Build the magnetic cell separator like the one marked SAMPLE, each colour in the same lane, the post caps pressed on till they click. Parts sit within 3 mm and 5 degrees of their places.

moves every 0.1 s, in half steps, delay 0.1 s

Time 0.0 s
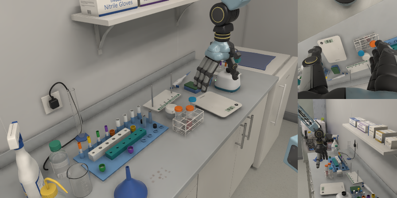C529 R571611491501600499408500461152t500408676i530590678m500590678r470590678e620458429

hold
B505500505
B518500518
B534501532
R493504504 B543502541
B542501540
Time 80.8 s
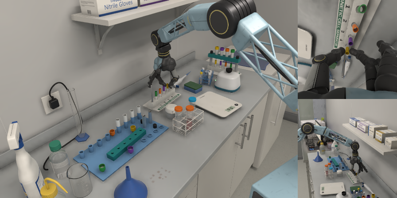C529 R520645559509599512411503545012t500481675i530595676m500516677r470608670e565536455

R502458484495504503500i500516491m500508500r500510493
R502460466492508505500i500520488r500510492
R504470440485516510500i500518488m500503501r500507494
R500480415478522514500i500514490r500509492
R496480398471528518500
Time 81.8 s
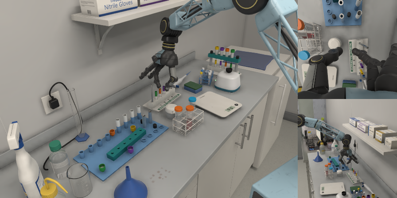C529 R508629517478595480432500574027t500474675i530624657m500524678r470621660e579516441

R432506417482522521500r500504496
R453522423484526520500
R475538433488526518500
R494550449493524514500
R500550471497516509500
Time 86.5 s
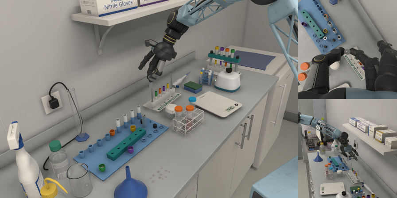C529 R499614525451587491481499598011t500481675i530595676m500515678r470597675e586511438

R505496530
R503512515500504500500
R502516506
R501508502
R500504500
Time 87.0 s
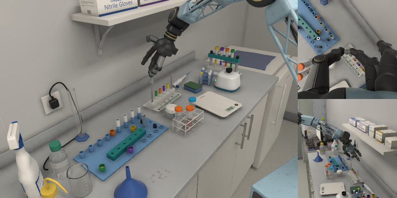C529 R500615531451587494486499599011t500481676i530595676m500515678r470596676e585513440

hold
hold
hold
hold
R497508499502500499500e490502495
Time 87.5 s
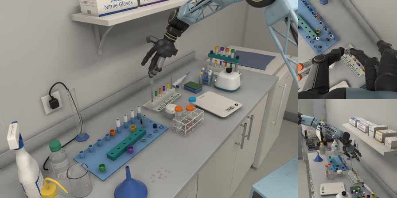C529 R500615531451587494486499599011t500481676i530595676m500515678r470596676e585513441

R496516500503500498500
R496516500
R500514500
R502518499
R499526498
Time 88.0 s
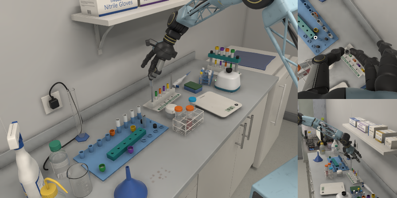C529 R499620531451587495486498599011t500481676i530595676m500515678r470596676e583514441

R500538500
R500548500
R500556500
R501556502
R500554500
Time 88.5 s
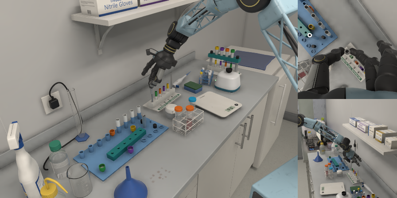C529 R499633531451587495486498599011t500481676i530595676m500515678r470596676e581517445

R500550500
R500540500
R500530500
R500516500
R500506500
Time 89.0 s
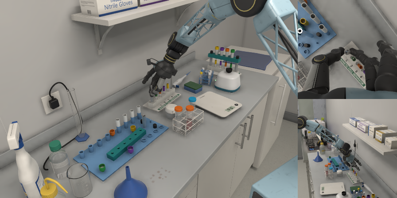C529 R499642531451587495486498599011t500481676i530595676m500515678r470596676e580521448

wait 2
Rt500505499m500492497
R500500500t500501500m500499500
Rt500499500m500501500
hold
Rt500499500m500501500
R500498500t500499500
R500482500t500495499i500502499m500505499r500502499
R497468499t500492499i500515492m500508499r500515492
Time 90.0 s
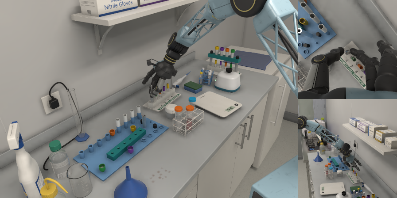C529 R499642531451587495486498599016t500478676i530595676m500518679r470596676e580520448

R486460493t500494500i500517491m500507500r500517490
R472464487499502498500t500498500i500516490m500504500r500516490
R462468474500506496500i500515489m500501500r500514490
R464472463500510496500i500513490r500512490
R485474450500514496500r500508493e491472446
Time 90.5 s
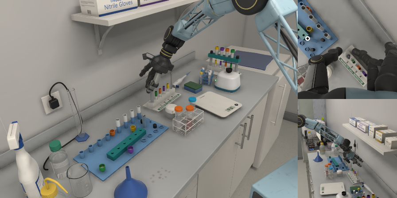C529 R493633527453588496489498599029t500473675i530617663m500525678r470618662e578516441

R511478443498518497500i500505496r500504496e505462437
R528480432499520498500r500503497
R536488427499520498500r500503497
R523502425499516498500
R503516427498512501500r500503497
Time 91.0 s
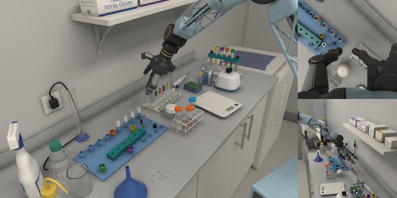C529 R497628510454589504507499600029t500473675i530624657m500525678r470618662e584505424

R479528423498508504500r500503497
R466532422499504506500r500503497
R466536429
R471536445499500503500r500505496
R483534466498500504500
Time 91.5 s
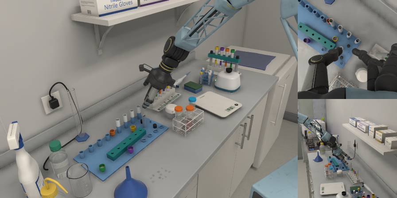C529 R491636490452587506512500599029t500473675i530624657m500525678r470616665e584503418

R494532487499500503500
R499520498r500505496
R500508500r500505496
R502500499
hold
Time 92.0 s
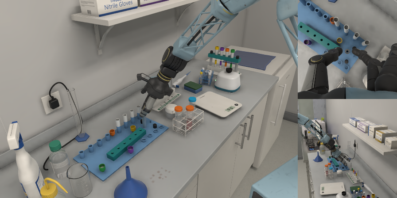C529 R489642487450587506512501599029t500473675i530624657m500525678r470623658e583504420

Rr500502498
hold
R500502500
R500510500
R503520501
R503526501
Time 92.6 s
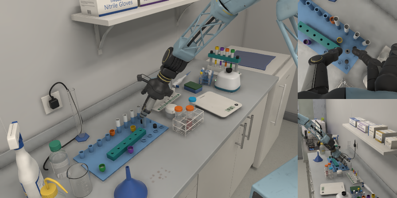C529 R490644487451587505512501599029t500473675i530624657m500525678r470623659e582505422

R501528502
R500526500
R500522500
R500512500
R500506500
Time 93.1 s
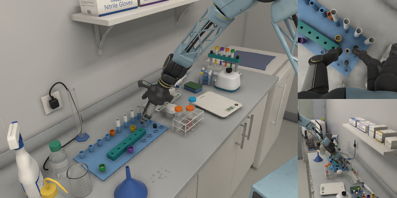C529 R490650487450587505512501599029t500473675i530624657m500525678r470623659e581507425

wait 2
R500500500
hold
Rm500499500r500502498
R500502500t500504500m500495500
hold
R500502500t500504500m500495500
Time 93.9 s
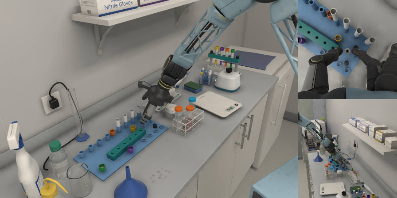C529 R490651487450587505512501599023t500475675i530624657m500521678r470622660e580508426

Rt500504500m500495500
Rt500504500m500495500
Rt500504500m500495500
Rt500504500m500499500
Rt500502499i500499501m500495498r500502498
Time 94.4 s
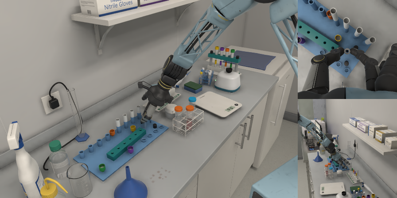C529 R490651487450587505512501599014t500480676i530624657m500517679r470622660e580508426

R500498500t500505498i500493505m500489495r500499501
R500494500t500507497i500493506m500484493r500495504
R500478500502500499500t500508497i500492506m500486494r500492506
R501460502i500492506m500486495r500491507
R507448510t500508497i500492506r500492506
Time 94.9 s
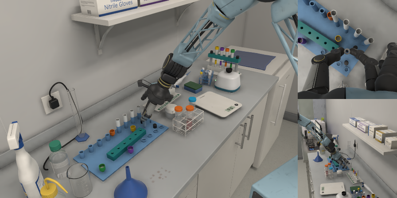C529 R490646487451587506512500599012t500480675i530615665m500515677r470614666e582506423

R514444525500498500500i500492505r500492505
R524444551500496500500i500492505r500497502e513492494
R537446576500496500500i500492505r500497502
R546448594500494500500i500492505r500496502
R552450607500494500500i500492504r500497502
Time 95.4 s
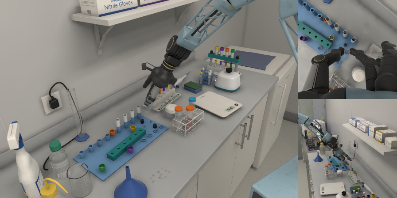C529 R497631503451587505509500600012t500480675i530603673m500515678r470606671e586504423

R553452611500492500500
R553454611500492500500i500495502r500497501
R554458613500492500500i500497502r500499500
R554460613503494501500r500499500
R554460613503494501500r500496502
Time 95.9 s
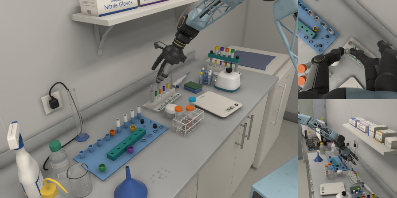C529 R513618537451587501501499600012t500480675i530596676m500515678r470603673e589509437

R553460611501494502500e503536564
R552466607501494502500
R547472598501494502500i500500499r500497501
R540482581500496500500
R530498561502498499500r500497501
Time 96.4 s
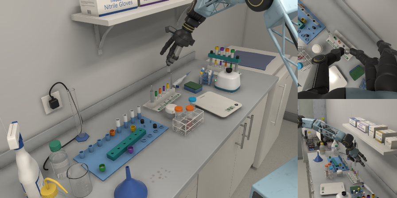C529 R525611561450587498496499600012t500480675i530595676m500515678r470597675e591520455

R517516537503498501500
R505524516
R502520506
R501508502
R502502499
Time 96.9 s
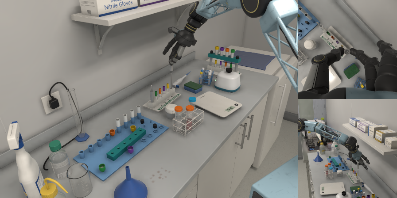C529 R527615566450587499495498600012t500480675i530595676m500515678r470596676e592523460

hold
R499502498
hold
R500500500
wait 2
R500508500
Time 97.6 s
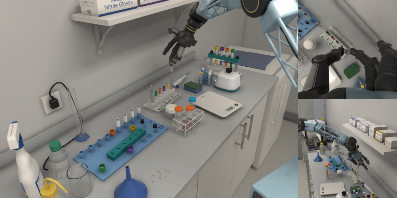C529 R527615566450587499495498600012t500480675i530595676m500515678r470596676e591523459

R497516499
R497520499
R498520501
R501530502
R500542500
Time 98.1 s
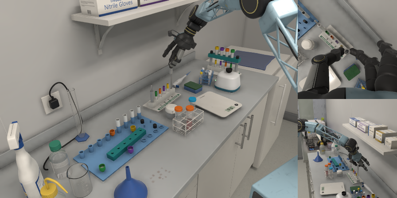C529 R527620566450587499495498600012t500480675i530595676m500515678r470596676e591525461

R499554498
R499560498e490518514
R500564500e488520515
R500562500
R500550500
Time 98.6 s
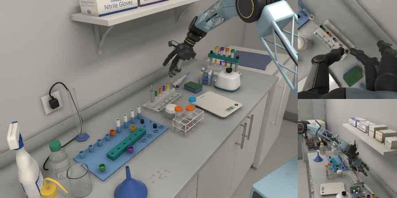C529 R527636566450587499495498600012t500481675i530595676m500515678r470596676e589530465

R500536500
R500520500
R500508500
hold
hold
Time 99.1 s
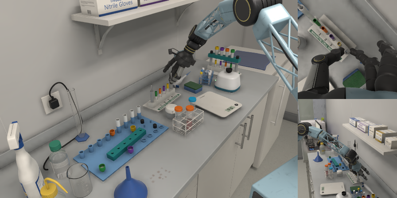C529 R527643566450587499495498600012t500481675i530595676m500515678r470596676e589532467

Rt500504499m500493498
R499498498t500499500m500499500
Rm500501500
Rt500499500
R500500500t500499500m500500499
R500496500t500499500m500501500
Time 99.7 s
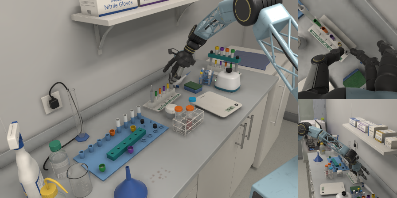C529 R527642566450587499495498600015t500479675i530595676m500517678r470596676e589531466

R502480499t500495500i500502499m500505500r500502499
R502462499t500491500i500514493m500510500r500515492
R496442493499506498500t500488500i500520489m500512500r500517491
R486432483500512496500t500487500m500512500r500516490
R473436462500524488500t500491500i500515489m500509500r500514489
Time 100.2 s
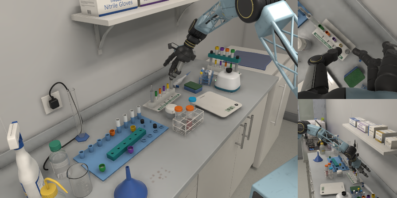C529 R526631565451587501499498600039t500468676i530613666m500530678r470612667e589526461

R468450447499534484500t500496500i500511491m500505500r500512490
R461470440498538482500i500508493r500509493e465458420
R460486435495540482500r500505496e474466434
R461498432493540481500i500502498e478474443
R462506430493540481500e474482448
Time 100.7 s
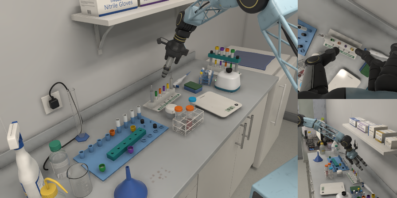C529 R517624549468594512534499594048t500463676i530624657m500534678r470624657e581515442

R462512427493540481500e460492445
R463518421490542480500
R461524413488544482500
R458532408484546482500
R455534405481548481500
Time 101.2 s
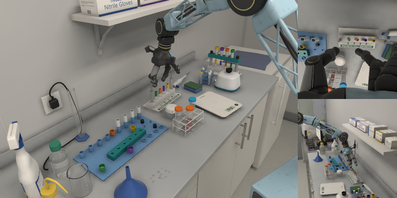C529 R507629526489599511569499572048t500463676i530624657m500534678r470624657e568515427

R452532407479550482500
R450528408477550484500
R450522415474550486500
R446520420472550490500
R447516425471550492500
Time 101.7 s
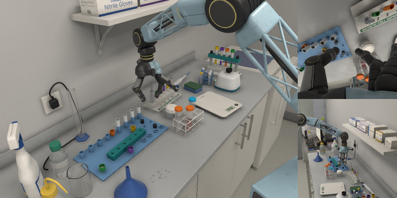C529 R494635502504600491595499532048t500463676i530624657m500534678r470624657e553524420

R448512427470550493500
R452512429469550496500
R453514428469550501500
R458516424470550505500
R462518420471550507500
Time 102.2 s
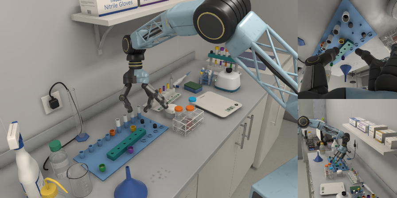C529 R480639481496594466599499485048t500463676i530624657m500534678r470624657e548528421

R467524419472550508500e506486484
R470526417473550510500
R476532423479544511500
R482536435483538511500
R490536454488526508500
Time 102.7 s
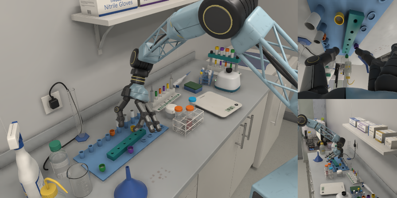C529 R472646460471584454583499445048t500463676i530624657m500534678r470624657e551524416

R495536477494514506500
R497528492
R499514498
hold
hold
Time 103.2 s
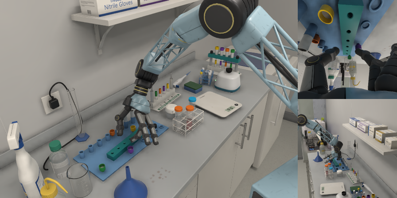C529 R471652457466582454580500440048t500463676i530624657m500534678r470624657e551524416

R501502502
R501508502498500501500
R500516500
R500524500
R500526500
R500524500
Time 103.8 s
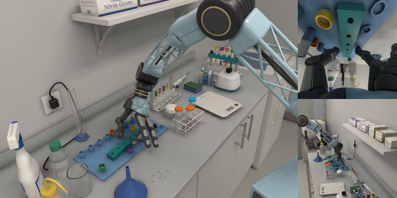C529 R471657457465582454580499440048t500463676i530624657m500534678r470624657e549527418

R500520500
R502512499
R503504501
R501500502
hold
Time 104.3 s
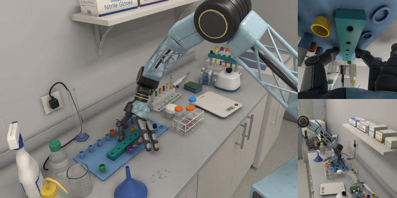C529 R472660457465582454580500440048t500463676i530624657m500534678r470624657e548528419

hold
hold
R500502500t500501500m500498500
R500504500t500504500m500495500
R500502500499500498500m500495500
Rt500504500m500495500
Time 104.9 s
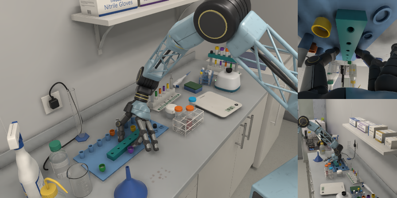C529 R471660457466582454580499440043t500465676i530624657m500531678r470624657e548528419

Rt500505500m500495500
Rm500499500
Rt500505500
Rt500505500
Rt500506500
hold
R502504499t500506499
Rt500507499
R502500499
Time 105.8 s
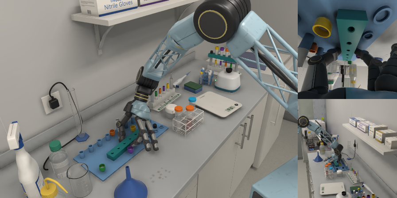C529 R471660458465582454580500440037t500470676i530624657m500530679r470624657e548528419

R502496499
R502490499t500504499i500500501m500493498e498498489
R502482499t500511496i500497503m500482494r500495505
R502478499t500517494i500493506m500473490r500493506
R501478502t500519493i500493506m500472489r500493506
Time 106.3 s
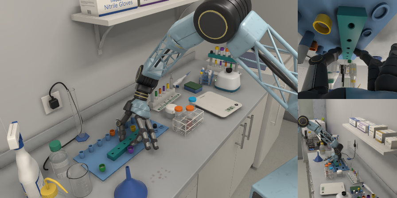C529 R471657457466582453580499440029t500474676i530622659m500526677r470622660e548527417

R501484502t500516494i500492506m500476491r500490508
R498492501t500509497i500492506m500484494r500494505
Rt500510496i500492506
Ri500492505m500483493r500498502
Rt500509496i500492505r500498501
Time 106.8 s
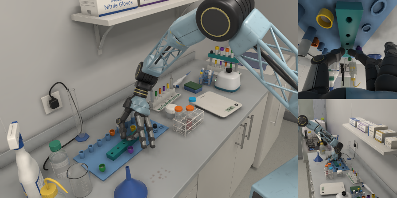C529 R471655457466582453580499440000t500486672i530610668m500506670r470610669e549526417

Rt500511497i500492505m500489497
Rt500493505i500518487m500513508r500515488
Rt500496504m500509507r500519485
Rt500498503m500506505
Rt500502502m500499502
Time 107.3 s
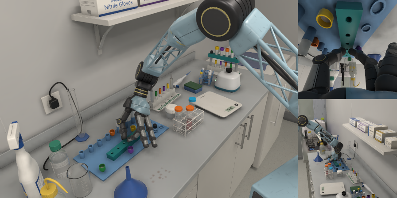C529 R471655457466582453580499440007t500484675i530623659m500514677r470620661e549526417

Rt500503501m500497501
Rt500504500m500496500
Rt500497500m500503500r500505496
R502500499t500492500m500508500
Rt500486500m500511500
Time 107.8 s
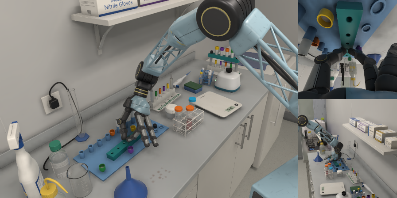C529 R471655457466582453580499440008t500484676i530624658m500514678r470624658e549526417

R500498500t500482499m500512500r500501499
Rt500486500m500512500
Rt500489500m500512500
R501500502m500509500
Rm500506500
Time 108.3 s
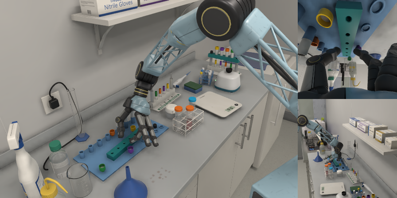C529 R471654457466582453580499440044t500465676i530624658m500532678r470625657e549526417

R501502502501498502500
R500504500
R500506500
R500514500
R503520501
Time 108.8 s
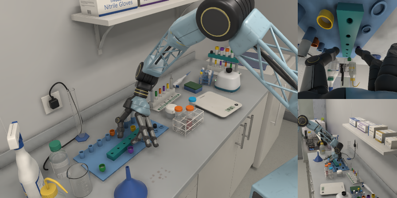C529 R471656458466582454580500440048t500463676i530624658m500535678r470625657e549527418

R503522501
R500520500
R499512498
R500504500
hold
